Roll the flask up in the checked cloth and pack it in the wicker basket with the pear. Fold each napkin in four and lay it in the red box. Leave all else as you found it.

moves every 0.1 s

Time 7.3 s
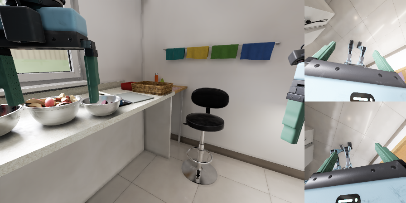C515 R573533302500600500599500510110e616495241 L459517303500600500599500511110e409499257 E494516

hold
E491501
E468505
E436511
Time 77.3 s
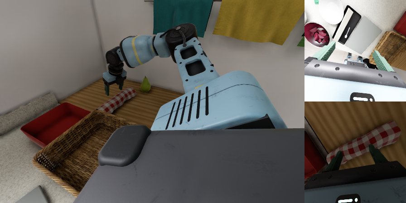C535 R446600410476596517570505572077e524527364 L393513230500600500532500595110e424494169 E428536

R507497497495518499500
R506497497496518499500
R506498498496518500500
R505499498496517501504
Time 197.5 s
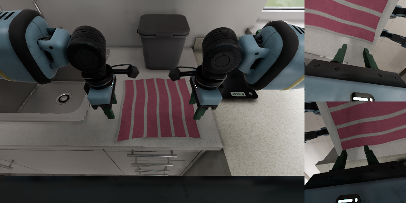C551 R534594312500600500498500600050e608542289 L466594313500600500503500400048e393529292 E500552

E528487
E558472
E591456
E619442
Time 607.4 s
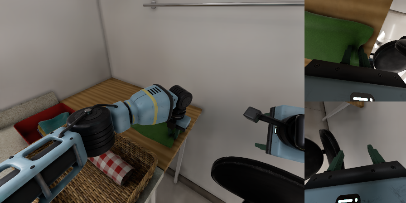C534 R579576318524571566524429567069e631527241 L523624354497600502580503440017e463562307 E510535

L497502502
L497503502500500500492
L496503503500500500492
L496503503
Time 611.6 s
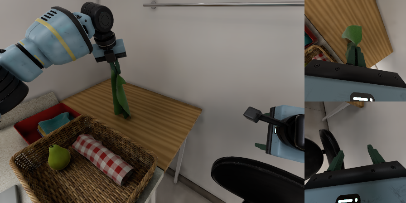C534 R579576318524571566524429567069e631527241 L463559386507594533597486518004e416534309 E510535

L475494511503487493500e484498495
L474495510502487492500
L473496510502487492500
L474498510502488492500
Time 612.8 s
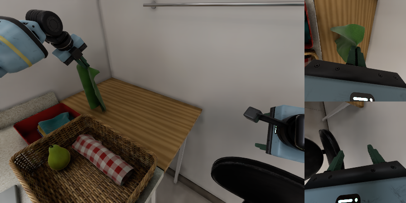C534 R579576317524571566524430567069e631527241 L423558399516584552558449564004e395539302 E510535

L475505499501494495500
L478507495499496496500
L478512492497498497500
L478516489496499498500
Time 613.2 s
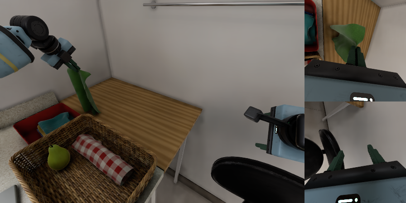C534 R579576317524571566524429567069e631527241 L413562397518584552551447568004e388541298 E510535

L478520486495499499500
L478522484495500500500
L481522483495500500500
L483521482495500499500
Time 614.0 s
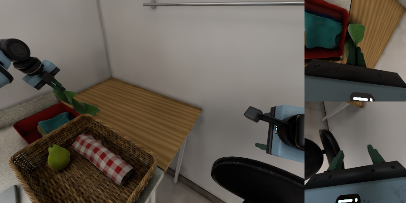C534 R579576317524571566524430567069e631527241 L397580382520591537552458575004e375549288 E510535

L486521480494502500500e488502486
L487521480494502501500
L486518480494501501500
L485519479494501501500
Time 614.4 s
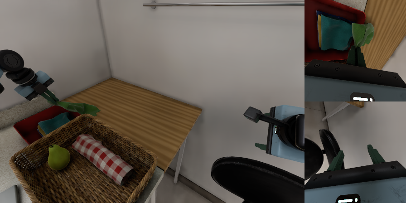C534 R579576318524571566524430567069e631527241 L391589373520594529554465577004e370551282 E510535

L484516478495500502500
L484515477495500503500
L484513477496500503500
L485511479496500503500
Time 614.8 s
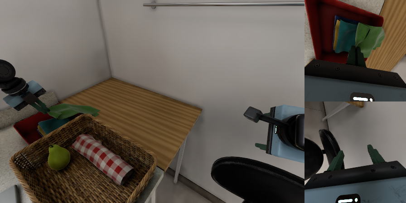C534 R579576318524571566524430567069e631527241 L384596363516596523555472579004e365552275 E510535

L488508484497500502500
L492505490498500501500
L496502495
hold
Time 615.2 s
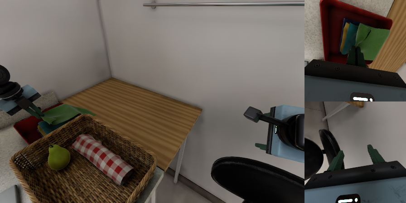C534 R579576318524571566524429567069e631527241 L381598359514597520556475579004e363552272 E510535

hold
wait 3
L499500499499500501500
L498501497
L496502494
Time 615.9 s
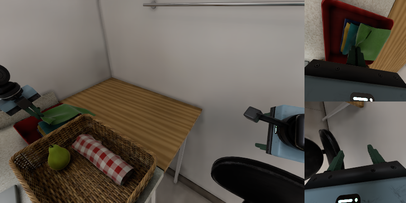C534 R579576317524571566524430567069e631527241 L380598358514597519556476579004e363552272 E510535

L494502491499500501500
L493501489
L493501489498500501500
L493500490
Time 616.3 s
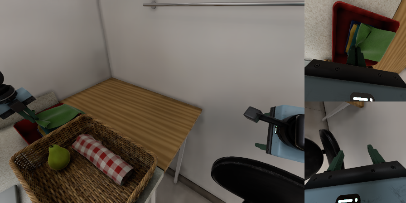C534 R579576318524571566524429567069e631527241 L377598354512598518556479580004e361552268 E510535

L493500490498500501500
L492499489
L492498489499500501500
L493497490498500501500
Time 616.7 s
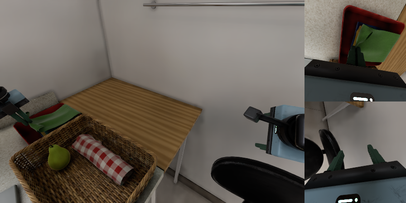C534 R579576318524571566524429567069e631527241 L374598349511598516557481580004e359551264 E510535

L493496491498500501500
L494494492498500501500
L494493492498500501500
L495492492498500501500
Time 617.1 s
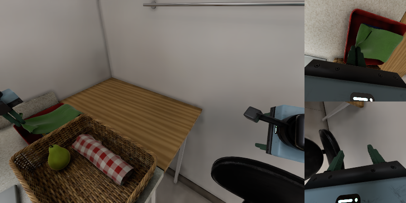C534 R579576318524571566524429567069e631527241 L371595345509599513557484581004e358550262 E510535

L495490493498500502500
L496489494497500502500
L497489496497499502500
L498489497497500502500
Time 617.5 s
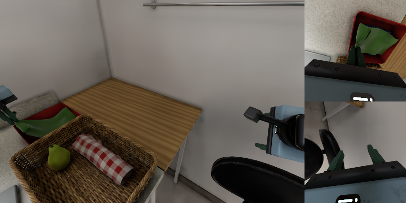C534 R579576318524571566524429567069e631527241 L369590343506599509557489582004e358550262 E510535

L498489497497500502500
L498488498496500503500
L499488498496500503500
L500492499497500502500
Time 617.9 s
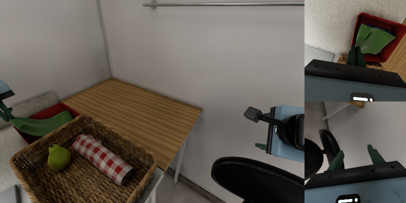C534 R579576318524571566524430567069e631527241 L369585342503600504557495582004e359549265 E510535

L499495500
L500498500
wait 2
L500500500
hold
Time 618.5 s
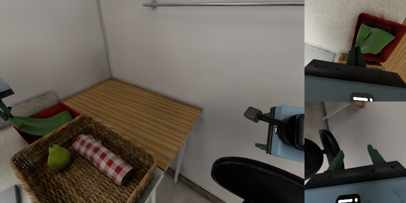C534 R579576318524571566524430567069e631527241 L369584342502600503557496582004e359549266 E510535

L501501502499500501500
L502502504
L505503506499500501500
L507504508
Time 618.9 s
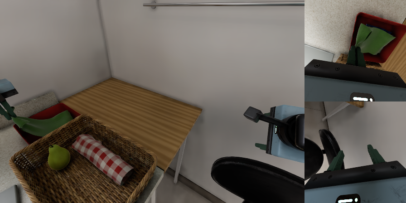C534 R579576318524571566524429567069e631527241 L370585344501600502557498582003e360549268 E510535

L508506510498500501500
L508506511e507498513
L508506512
L508505511
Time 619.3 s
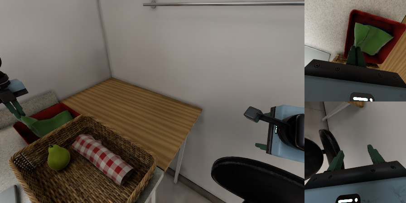C534 R579576317524571566524430567069e631527241 L374588349500600500558500582003e363549273 E510535

L509506511
L509507511
L509507511
L509507510
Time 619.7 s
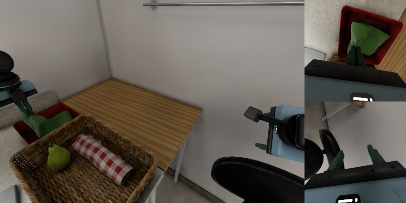C534 R579576317524571566524429567069e631527241 L378591353500600500557500582003e366550278 E510535

L509507510501501499500
L509507511502501499500
L509507511502501499500
L509508510
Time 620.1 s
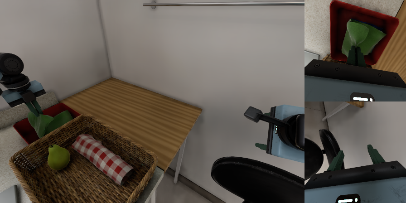C534 R579576317524571566524429567069e631527241 L382594358502600503559497581003e369551281 E510535

L509508510502501499500
L509508510502501498500
L509508510503501498500
L509508510503500498500
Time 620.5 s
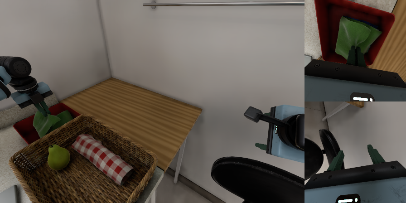C534 R579576317524571566524430567069e631527241 L386598362504600506560493580004e371553283 E510535

L509508510504500497500
L509507510504501497500
L506506507503501498500
L503504504502500499500
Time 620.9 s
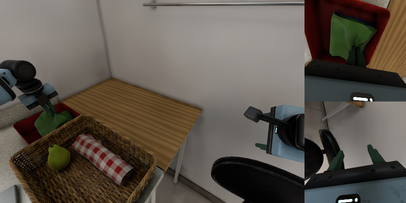C534 R579576317524571566524430567069e631527241 L389601366508599511560487579004e372554284 E510535

L501502502
hold
hold
hold
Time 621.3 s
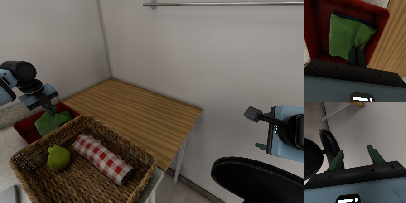C534 R579576317524571566524429567069e631527241 L389601366508599511560486579004e372554284 E510535

hold
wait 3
L501500501
L502501502
L504504503500501500500
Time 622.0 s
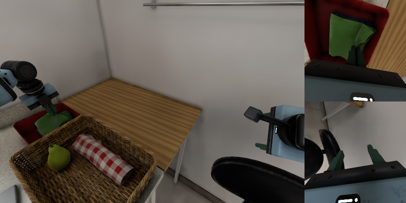C534 R579576317524571566524429567069e631527241 L390601367508599511559486579004e372555285 E510535

L505506504
L505506505499501500500
L505506505
L504507505499501501500
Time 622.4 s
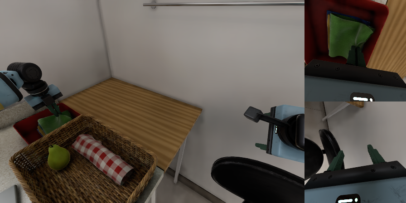C534 R579576317524571566524430567069e631527241 L392603368508599510561487578004e375556287 E510535

L504508504
L503508503498500501500
L503508503498500502500
L503508503497500503500
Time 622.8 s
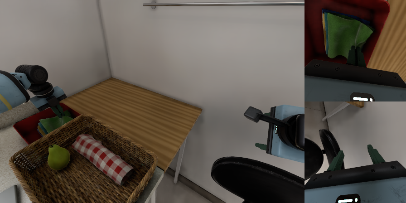C534 R579576317524571566524429567069e631527241 L394607370506599508562490578004e378557290 E510535

L502508502497500503500
L502506502498500502500
L500504501
L500502500499500500500
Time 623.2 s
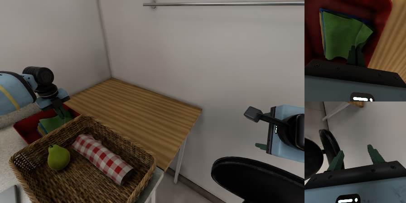C534 R579576317524571566524430567069e631527241 L394610371503600505562494578003e380557292 E510535

hold
hold
hold
L500501501500500500510
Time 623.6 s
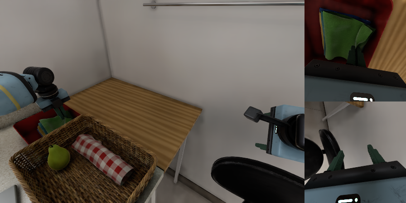C534 R579576317524571566524429567069e631527241 L394610371503600504562495578003e381557292 E510535

L500501501500500500516
L501501501499500501500
L501500501499500501506
L501499501498500501500
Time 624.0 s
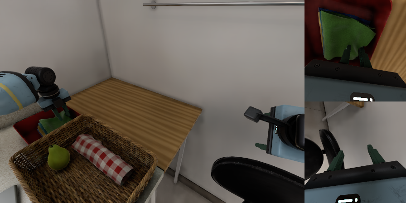C534 R579576317524571566524430567069e631527241 L394610372503600503562496579025e382557293 E510535

L500499500498500502500
L500497500498500502500
L500494500
L500490500
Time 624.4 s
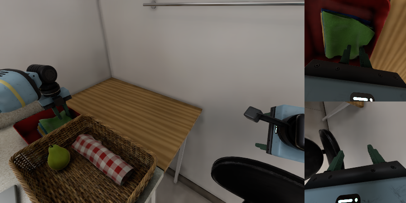C534 R579576317524571566524430567069e631527241 L395608372500600501562499579025e383557295 E510535

L499485499499500500505e501490502
L499477498
L500470498500500500507
L500466495
